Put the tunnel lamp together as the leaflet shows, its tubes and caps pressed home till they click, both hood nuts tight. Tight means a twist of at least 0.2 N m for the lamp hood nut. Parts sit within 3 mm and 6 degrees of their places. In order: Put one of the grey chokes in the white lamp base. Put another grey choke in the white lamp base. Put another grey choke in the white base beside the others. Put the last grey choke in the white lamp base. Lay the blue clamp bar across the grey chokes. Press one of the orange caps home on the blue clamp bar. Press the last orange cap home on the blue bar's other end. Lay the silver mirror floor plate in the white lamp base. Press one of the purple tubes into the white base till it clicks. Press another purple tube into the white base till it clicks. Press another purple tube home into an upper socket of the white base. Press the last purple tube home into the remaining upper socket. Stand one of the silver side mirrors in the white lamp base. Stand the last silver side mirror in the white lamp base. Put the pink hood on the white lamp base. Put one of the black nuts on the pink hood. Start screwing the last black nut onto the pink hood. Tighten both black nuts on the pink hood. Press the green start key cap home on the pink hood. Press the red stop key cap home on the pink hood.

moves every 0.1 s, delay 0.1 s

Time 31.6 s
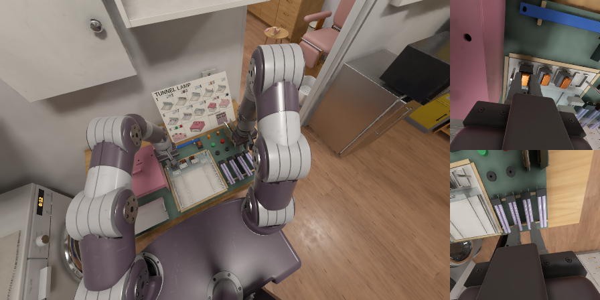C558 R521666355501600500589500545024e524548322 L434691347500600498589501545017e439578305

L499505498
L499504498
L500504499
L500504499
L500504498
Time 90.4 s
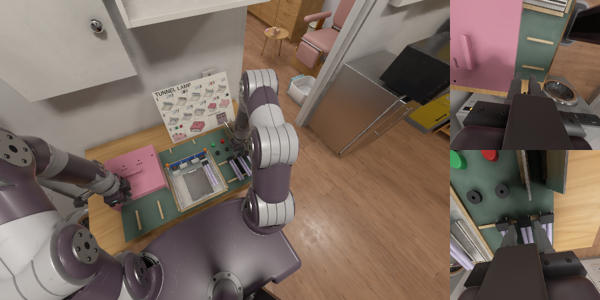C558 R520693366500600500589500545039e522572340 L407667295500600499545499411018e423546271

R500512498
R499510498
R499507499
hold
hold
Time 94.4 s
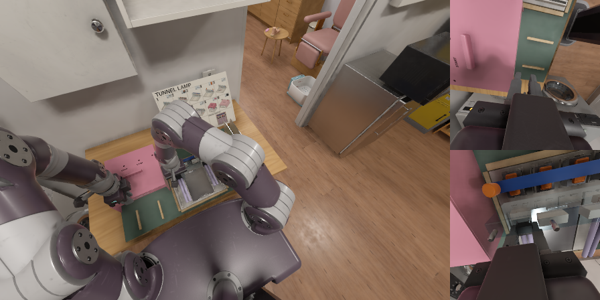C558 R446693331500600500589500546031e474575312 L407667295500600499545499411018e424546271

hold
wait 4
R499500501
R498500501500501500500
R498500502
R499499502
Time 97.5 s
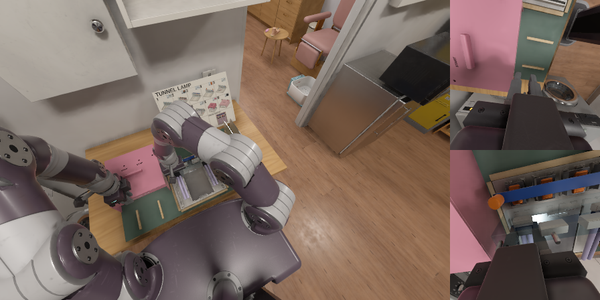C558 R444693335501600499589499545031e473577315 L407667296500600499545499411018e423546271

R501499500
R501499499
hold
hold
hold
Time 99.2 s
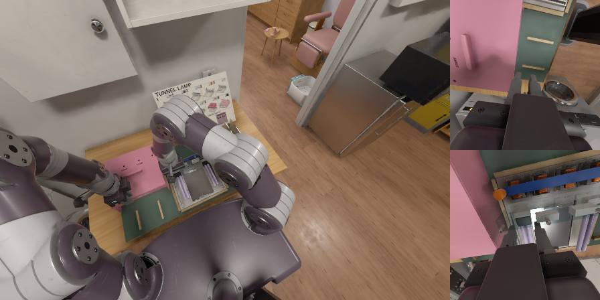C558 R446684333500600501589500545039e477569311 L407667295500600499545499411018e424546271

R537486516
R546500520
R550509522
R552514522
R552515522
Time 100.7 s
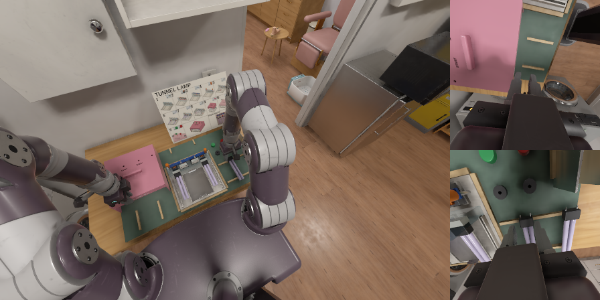C558 R508692360500600499589501545039e514570337 L407667295500600499545499411018e423546270

hold
hold
hold
hold
hold
R499499499
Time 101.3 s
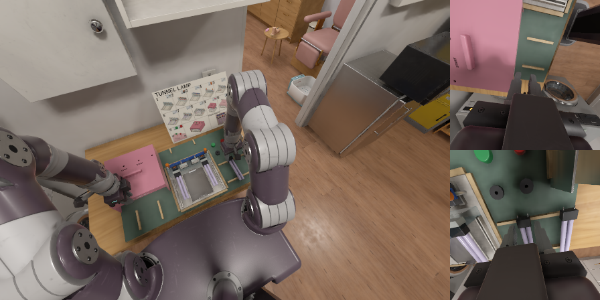C558 R509693360500600499589500545039e514570337 L407667295500600499545499411018e423546271

hold
hold
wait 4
R501505499
R501510498
R500513498
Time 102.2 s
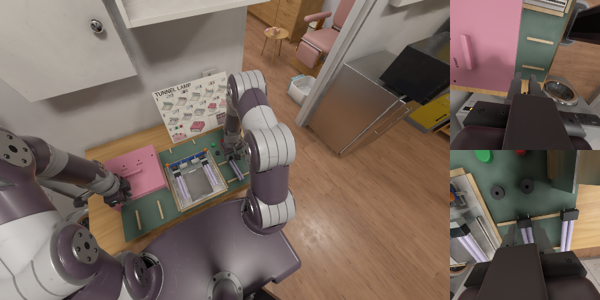C558 R509693360500600499589500545039e514571337 L407667295500600499545499411018e423546271

R500512498
R501509499
R501506499500500499500
R500503499
hold
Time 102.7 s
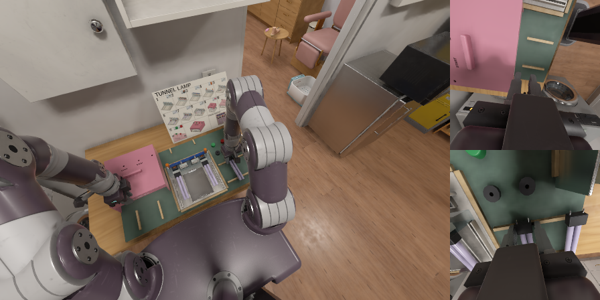C558 R509699360501600499589500545039e513576340 L407667295500600499545499411018e423546270

hold
R501499499500501501461
hold
R500499499500500500500
hold
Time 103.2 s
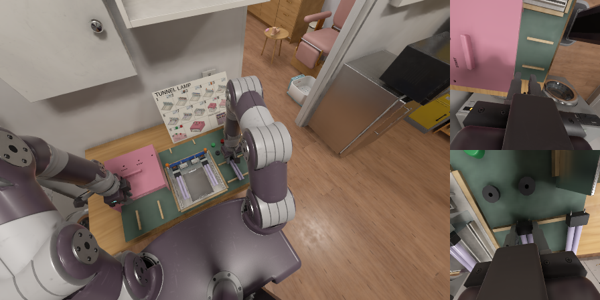C558 R509700360500600499590500544031e513576340 L407667295500600499545499411018e423546270

hold
hold
R497490498
R491482495
R479477488
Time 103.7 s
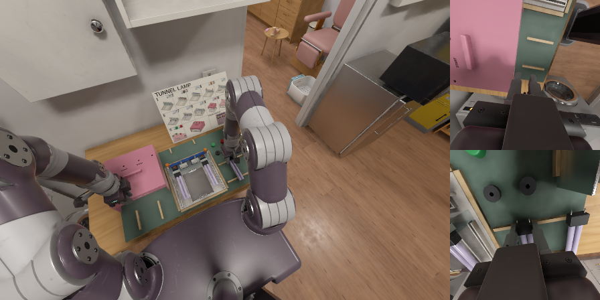C558 R508698360501600499589500545031e513575339 L407667295500600499545499411018e423546270

R466476481
R457476477
R454479476500499501500
R453484475
R453489475
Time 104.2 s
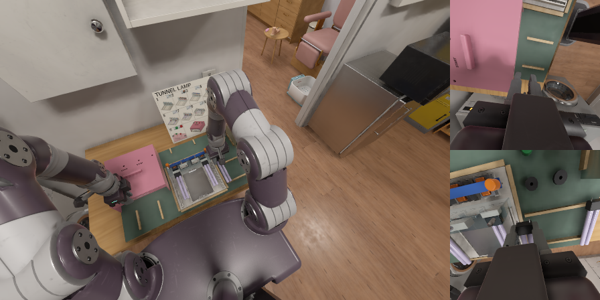C558 R491687351501600500589499545031e502565328 L407667295500600499545499411018e423546271

R457492477
R463495481
R476500491
R487503500
R495503503
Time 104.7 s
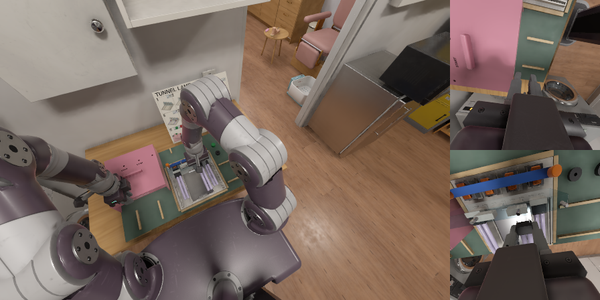C558 R470683341501600500589499545031e490564319 L407667296500600499545499411018e424546271

hold
hold
hold
hold
hold
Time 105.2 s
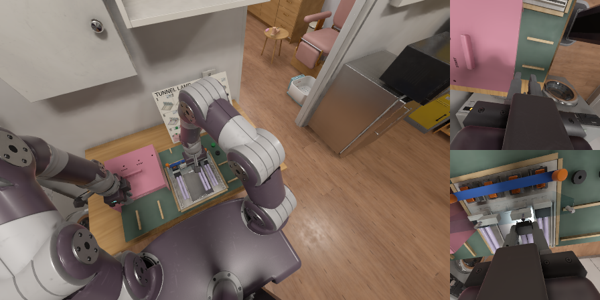C558 R469684342500600500589500545031e489565320 L407667295500600499545499411018e423546271

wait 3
R501499500
R500499501
R499499503
R498499504
R499499503500499500500
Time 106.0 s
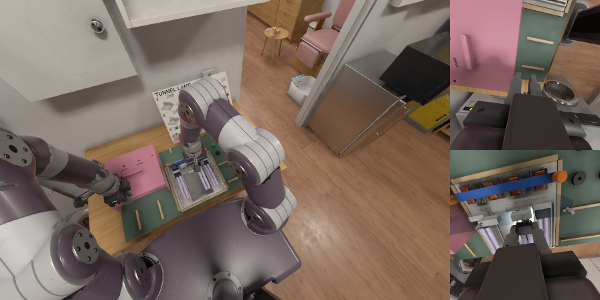C558 R468684343500600500589500545031e489565320 L407667295500600499545499411018e423546271

hold
hold
R501499501
R502499501
hold
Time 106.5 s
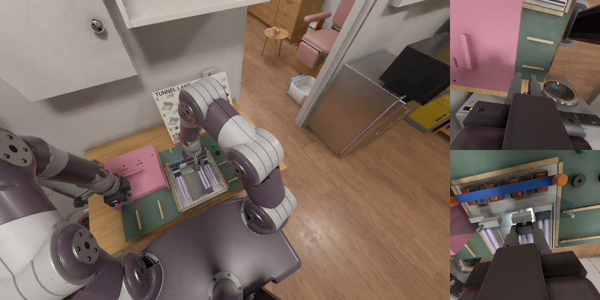C558 R468684344500600499589500546031e489566321 L407667296500600499545499411018e423546271

R501500500
R500500500
R499500499
R499499499
R500498498
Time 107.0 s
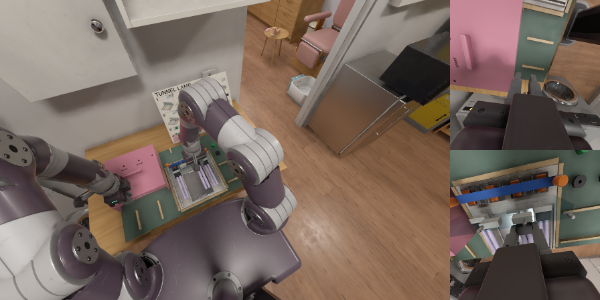C558 R468685344500600500589500546031e489566321 L407667295500600499545499411018e423546271

R500497499
R501497499500500500500
R501497500
R502497501
R502498501
R502499501
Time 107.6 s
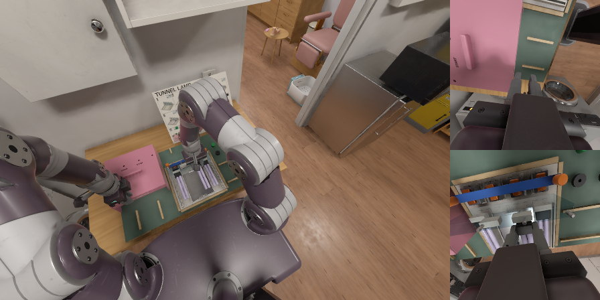C558 R468684343501600499589500546031e489565321 L407667295500600499545499411018e424546271

R501499501
R500499501
R499499501
hold
hold
hold
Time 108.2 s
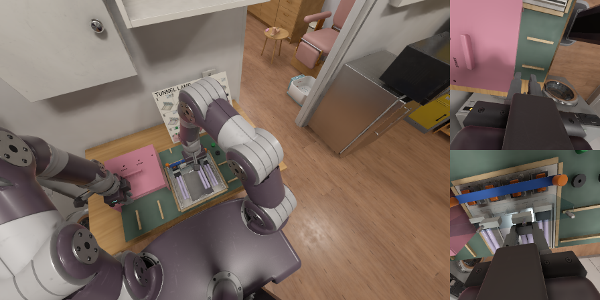C558 R468684344501600499589500546031e489566321 L407667296500600499545499411018e423546271

hold
R500498502
R499498504
R498498506
R498498506
R497498507
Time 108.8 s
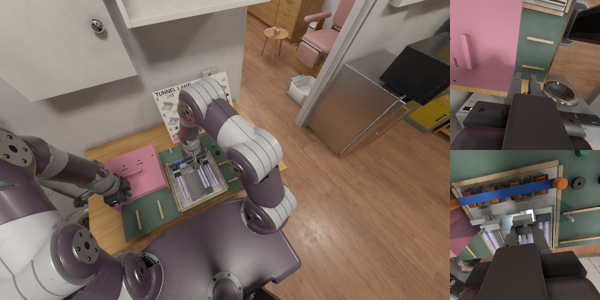C558 R468684345501600498589500546031e489566322 L407667296500600499545499411018e424546271

R496498509
R495499511
R494499513
R500500502500500500500
R500500502502500501500
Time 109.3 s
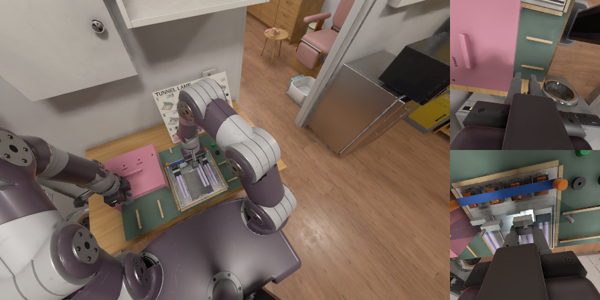C558 R467684347502600496589500546031e488568324 L407667296500600499545499411018e423546272

hold
hold
hold
hold
R499499502503500502500
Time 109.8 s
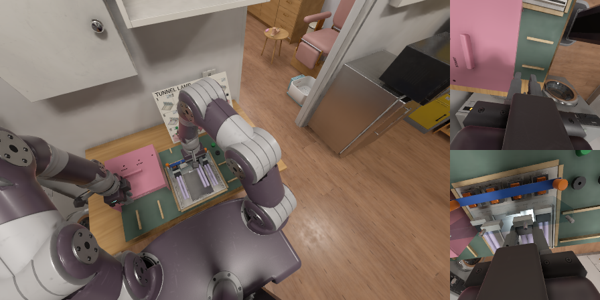C558 R467684346502600497589500546031e488567323 L407667296500600499545499411018e423546271

R500499501
R501499499
hold
hold
R501499499502500501500
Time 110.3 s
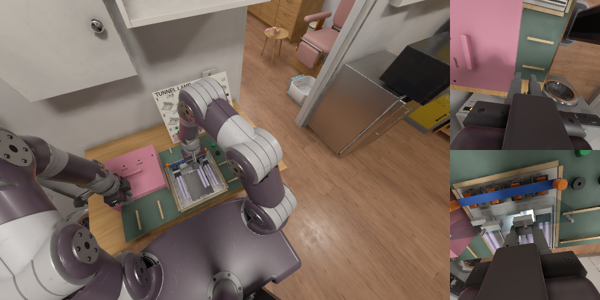C558 R467684345501600498589500546031e489566321 L407667295500600499545499411018e423546271

hold
hold
R501499499501500500510
R501499499501500500508
hold
